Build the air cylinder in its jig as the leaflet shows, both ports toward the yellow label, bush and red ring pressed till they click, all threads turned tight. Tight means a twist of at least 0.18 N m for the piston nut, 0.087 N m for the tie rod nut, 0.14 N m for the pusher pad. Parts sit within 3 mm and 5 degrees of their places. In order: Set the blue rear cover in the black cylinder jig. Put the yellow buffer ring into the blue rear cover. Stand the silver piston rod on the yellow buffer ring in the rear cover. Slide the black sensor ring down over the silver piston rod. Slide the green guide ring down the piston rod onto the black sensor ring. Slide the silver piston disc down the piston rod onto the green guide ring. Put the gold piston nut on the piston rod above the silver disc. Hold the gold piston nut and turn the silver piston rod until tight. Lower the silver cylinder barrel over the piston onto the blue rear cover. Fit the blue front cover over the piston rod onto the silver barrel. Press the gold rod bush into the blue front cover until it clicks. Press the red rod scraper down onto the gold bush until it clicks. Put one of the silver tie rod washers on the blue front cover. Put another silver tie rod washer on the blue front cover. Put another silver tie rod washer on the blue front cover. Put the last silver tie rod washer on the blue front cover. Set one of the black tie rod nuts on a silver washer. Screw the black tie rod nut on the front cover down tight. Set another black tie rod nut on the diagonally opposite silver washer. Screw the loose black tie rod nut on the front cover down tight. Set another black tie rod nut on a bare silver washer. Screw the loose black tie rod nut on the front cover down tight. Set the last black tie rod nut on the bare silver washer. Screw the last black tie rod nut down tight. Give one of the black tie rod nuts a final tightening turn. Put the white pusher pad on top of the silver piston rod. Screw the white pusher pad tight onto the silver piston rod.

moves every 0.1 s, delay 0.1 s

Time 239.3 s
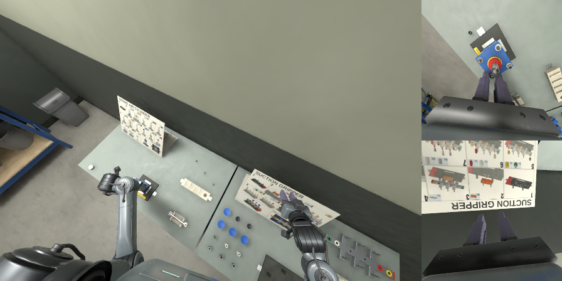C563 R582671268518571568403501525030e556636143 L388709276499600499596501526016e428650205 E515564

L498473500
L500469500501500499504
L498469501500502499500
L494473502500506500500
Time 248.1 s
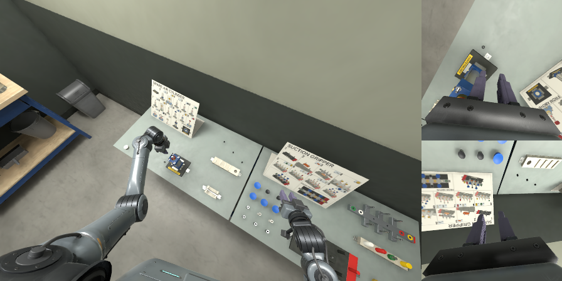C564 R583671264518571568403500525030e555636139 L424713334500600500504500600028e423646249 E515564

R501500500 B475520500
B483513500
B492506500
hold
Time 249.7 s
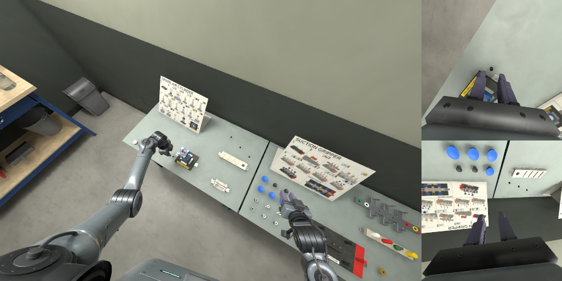C563 R586671266518571568403501526030e558637140 L428731337500600499504501600028e421644255 E515564

L500521500
L500511500
L500503500
hold
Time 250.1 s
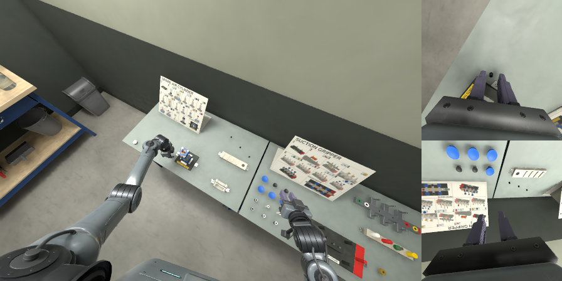C563 R586671266518571568403501526030e558637140 L428739337500600500504500600028e420642259 E515564

hold
hold
hold
L501500500
L501500501
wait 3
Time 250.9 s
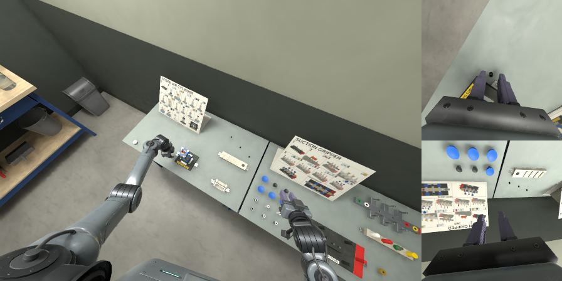C563 R586671266518571568403501526030e558637140 L429739337500600500504500600028e420642259 E515564

L500508500
L500515500501500500500
L500516500
L499514500
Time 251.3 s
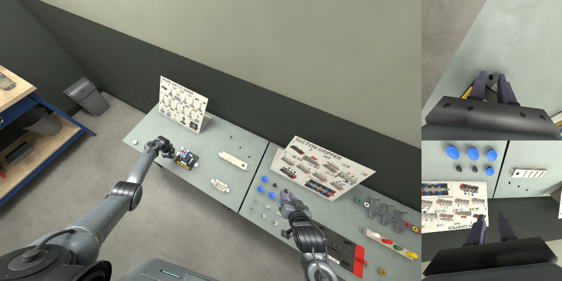C563 R586671266518571568403501526030e558637140 L429743337500600500504500600028e421641261 E515564

L499508500
L500502500
hold
L500500500500500500480
hold
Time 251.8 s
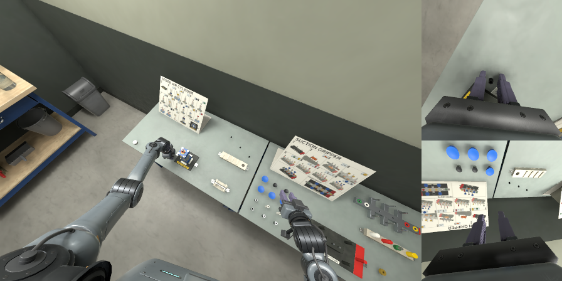C563 R586671266518571568403501526030e558637140 L428746337500600501504499600028e422640264 E515564

L500500500
hold
hold
hold
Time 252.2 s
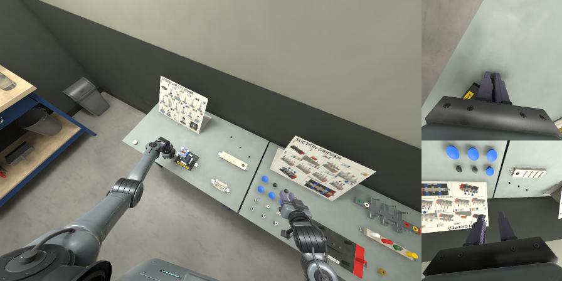C563 R586671266518571568403501526030e558637140 L428746337500600501504499600009e422640264 E515564

L500500500500500500497
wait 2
L501490500
L501478500499499499500
L503464499499494499500
L506453498500487498500e508515472
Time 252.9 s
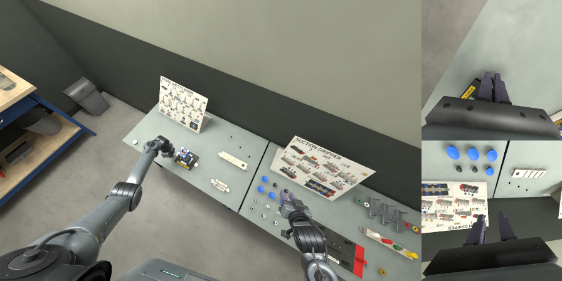C563 R586671266518571568403501526030e558637140 L429739337501600500502500600009e420642261 E515564

L510449496501478496500e521515470
L512451495501471495500e531512474
L513456495501468495500
L514462495501467495500
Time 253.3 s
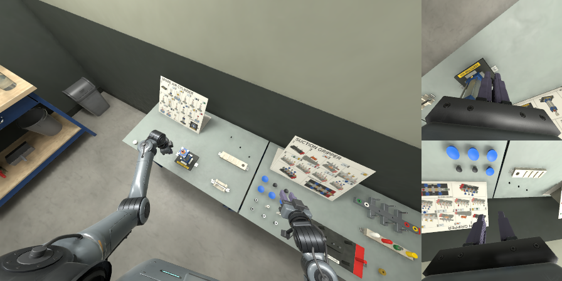C563 R586671266518571568403501526030e558637140 L433717335506600503467499594009e428648248 E515564

L514467495502466495500
L514470496503465496500
L514473496503466497500
L513475496503466497500
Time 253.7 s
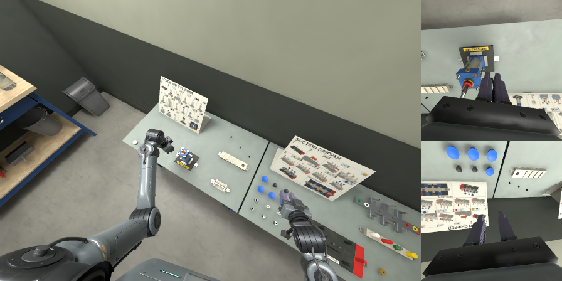C563 R586671266518571568403501526030e558637140 L439703333509599511424499565009e439650239 E515564

L513478496503466498500
L512481495503466499500
L512484495502466499500
L512487495500467499500
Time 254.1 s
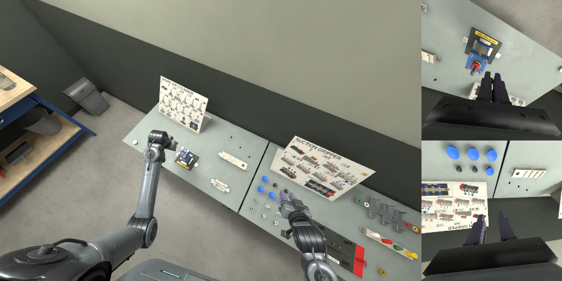C563 R586671266518571568403501526030e558637140 L445693331503598520402500519009e436652231 E515564

L511494493492471499500
L509502492484476498500
L507514495486484498500
L503525497492493499500
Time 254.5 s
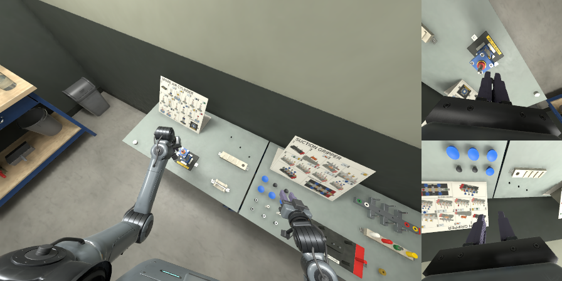C563 R586671266518571568403501526030e558637140 L449692328499600506402500478009e432651236 E515564

L500529497496498499500
L500524499
L501513500
L500504500
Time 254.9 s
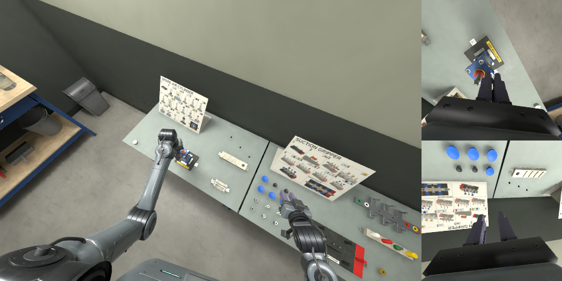C563 R586671266518571568403501526030e558637140 L450703327500600500403500474009e435650238 E515564

hold
hold
L500503500
L499507500
L499508500
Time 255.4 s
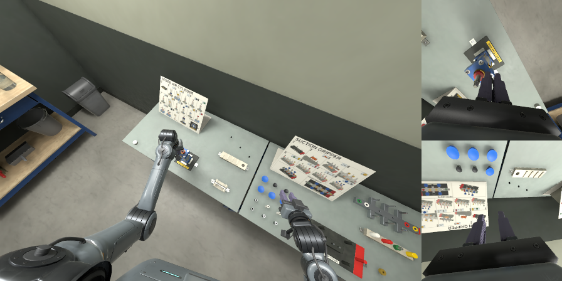C563 R586671266518571568403501526030e558637140 L450704327500600501403500474009e435651238 E515564

L500507500
L500505500
hold
hold
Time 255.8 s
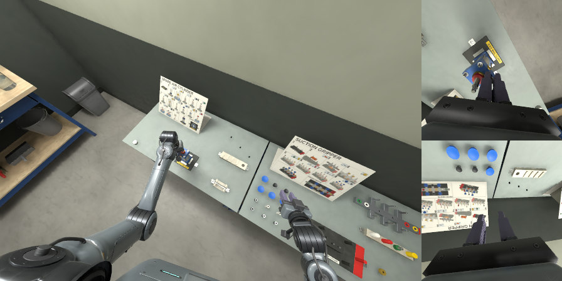C563 R586671266518571568403501526030e558637140 L450707327500600500403500474009e435651238 E515564

L497500501500524500500
L495500501500549500500
L495500501500558500500
L496500502500559500500
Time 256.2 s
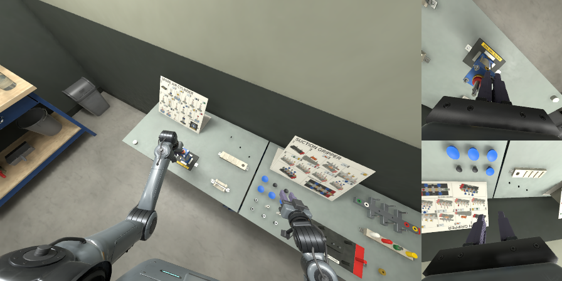C563 R586671266518571568403501526030e558637140 L449707327500600500401500510009e435651238 E515564

L496500503500560501500
L497500504500560501500
L497500505500559500500
L498500505500559500500
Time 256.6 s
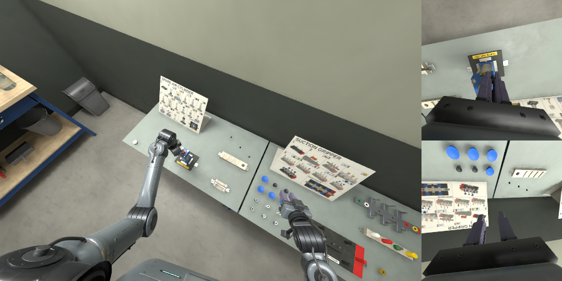C563 R586671266518571568403501526030e558637140 L447707328500600500446500584009e436650240 E515564

L500500505500559500500
L500500505500559500500
L501501505500558500500
L502501504500558500500
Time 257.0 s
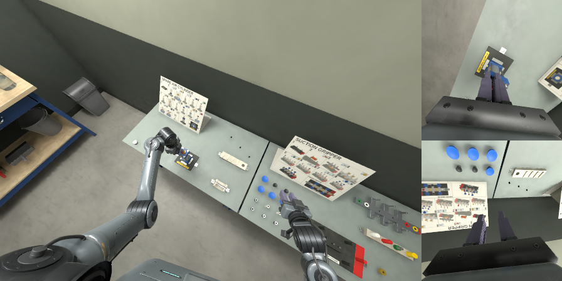C563 R586671266518571568403501526030e558637140 L447707330500600500533500595009e435648246 E515564

L503500503500559500500
L503500502500555500504e496496513
L502500501500533500500
L500500500500511500500
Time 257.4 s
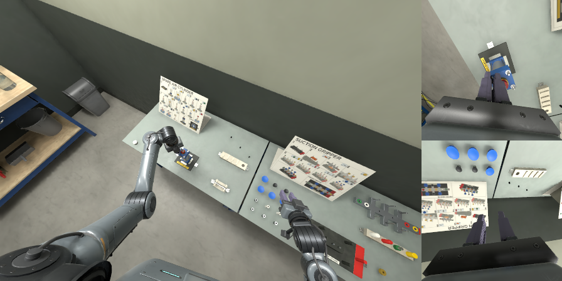C563 R586671266518571568403501526030e558637140 L448707332500600500593500536009e434646253 E515564

hold
L500500501500496500500
L498500501500475500500
L496500500500452500500
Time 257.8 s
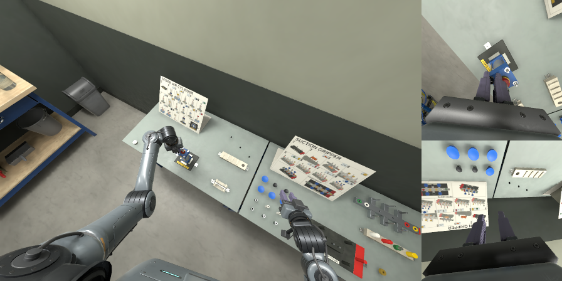C563 R586671266518571568403501526030e558637140 L448707332500600500596500528013e433646254 E515564

L495501497500443500500
L495500495500442500500
L497500494500441500500
L499500494500441500500
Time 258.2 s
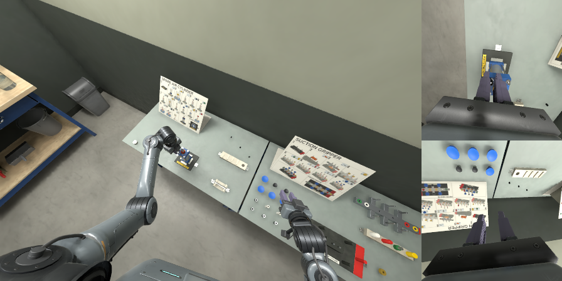C563 R586671266518571568403501526030e558637140 L446707331501600500547500588013e435648247 E515564

L500500494500442501500
L502500494500442501500
L503500495500442500500
L504500496500442500500
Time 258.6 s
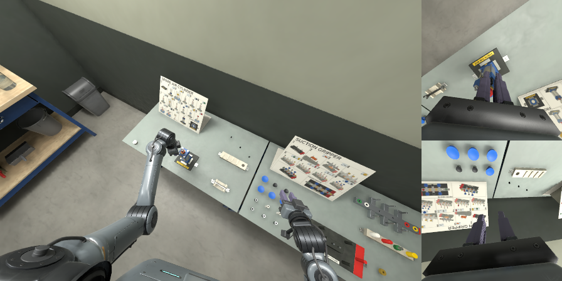C563 R586671266518571568403501526030e558637140 L446707328500600500459500591013e436650240 E515564

L505500496500442500500
L505500498500442501500
L505501500500442501500
L505500502500446500495
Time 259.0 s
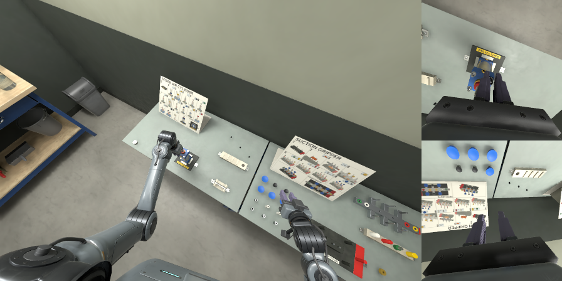C563 R586671266518571568403501526030e558637140 L448707327500600500403500525013e435651237 E515564

L503500502500467500500
L501500501500489500500
hold
L499500500500504500500
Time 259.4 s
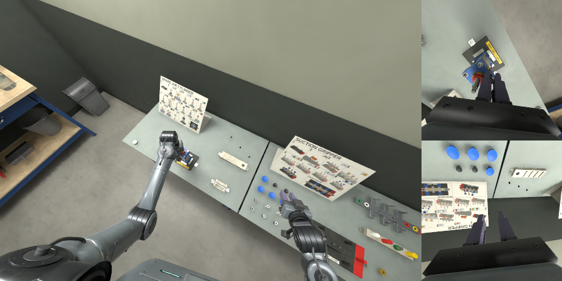C563 R586671266518571568403501526030e558637140 L450707327500600500404500474010e435650238 E515564

L497500500500525500497
L496500501500547500500
L495500501500557500500
L495500502501559500500
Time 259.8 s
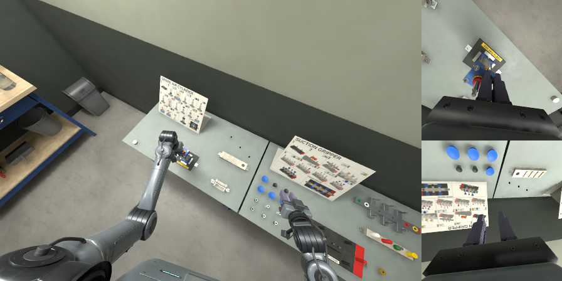C563 R586671266518571568403501526030e558637140 L449707327500600500400500510009e435650238 E515564

L496500503501559500500
L496500504500559500500
L497500505500559500500
L498500505500559500500
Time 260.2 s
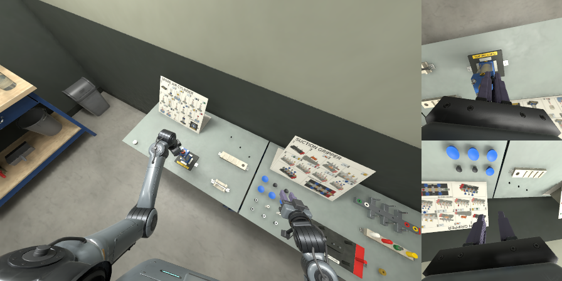C563 R586671266518571568403501526030e558637140 L447707328500600500446500584009e436650240 E515564

L499500505500559500500
L500500505500559500500
L501500505501559500500
L502500504501558500500
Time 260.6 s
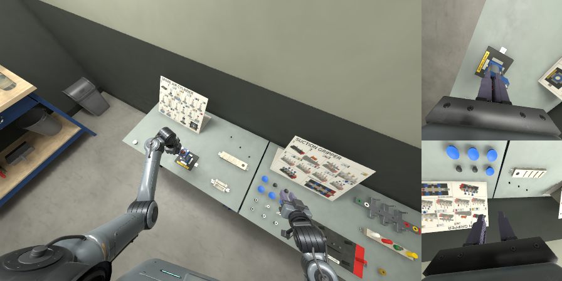C563 R586671266518571568403501526030e558637140 L447707330501600500533500595009e436649246 E515564

L503500503500558501500
L503500502500555501504
L502500501500534500500
hold
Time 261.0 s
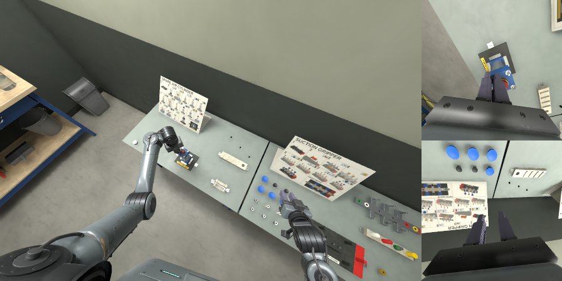C563 R586671266518571568403501526030e558637140 L448707332500600500593500536009e433646253 E515564

L500500500500501500500
hold
hold
L499500500500495500500
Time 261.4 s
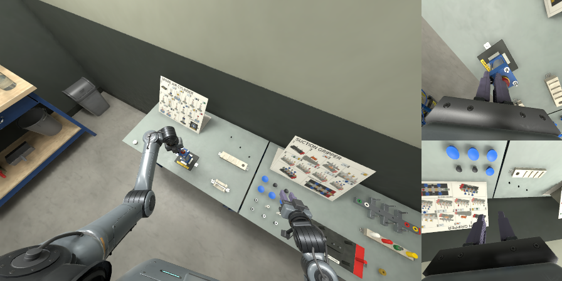C563 R586671266518571568403501526030e558637140 L448707332500600500597500526013e433645254 E515564

L497500500500475500500
L495500500500453500500
L496501498500443500500
L496500496500441500500
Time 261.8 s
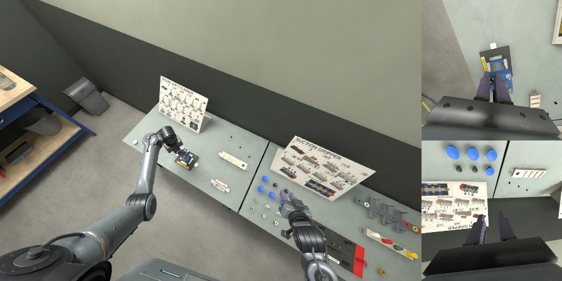C563 R586671266518571568403501526030e558637140 L447707332500600500573500568013e434647251 E515564

L497500494500442500500
L499500494500442500500
L500500494500442501500
L501500494500442501500
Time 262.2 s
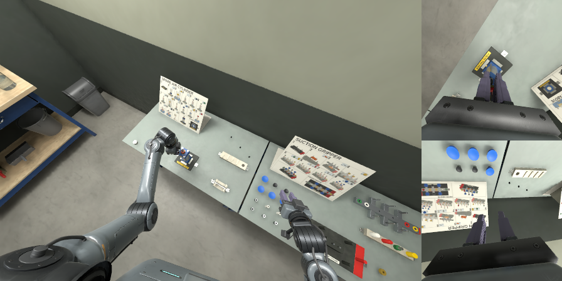C563 R586671266518571568403501526030e558637140 L446707330500600500492500600013e436649244 E515564

L503500495500442500500
L504500496501442500500
L505501496500442500500
L505500497500442500500
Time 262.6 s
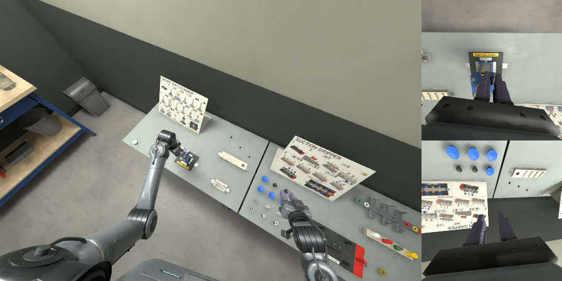C563 R586671266518571568403501526030e558637140 L447707327500600500417500556013e436650238 E515564

L506500500500442500500
L505500502500446500495
L503500503500466500500
hold
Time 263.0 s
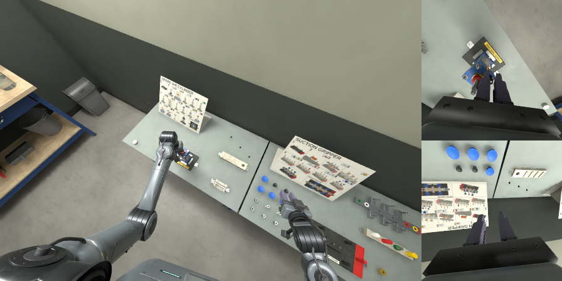C563 R586671266518571568403501526030e558637140 L450707327500600500403500478013e435651238 E515564

L499500500500499501500
hold
hold
L499500500500504500497
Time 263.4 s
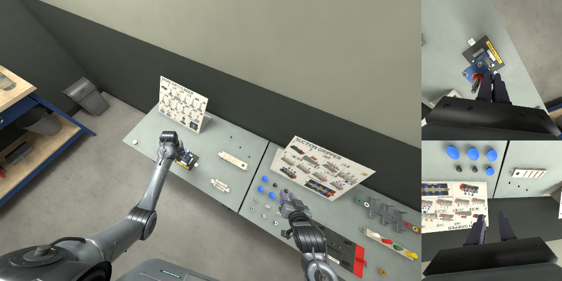C563 R586671266518571568403501526030e558637140 L450708328500600500404500474009e435650238 E515564

L498500500500525500500
L496500500500547500500
L495500501500557500500
L495500502500559500500
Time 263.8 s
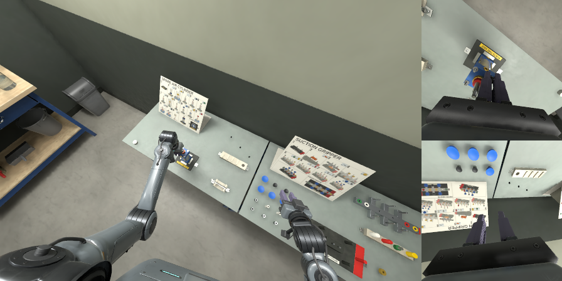C563 R586671266518571568403501526030e558637140 L449708328500600500402500522009e435651238 E515564

L495500503500558500500
L496500503500558500500
L497500504500559500500
L498500505500559501500
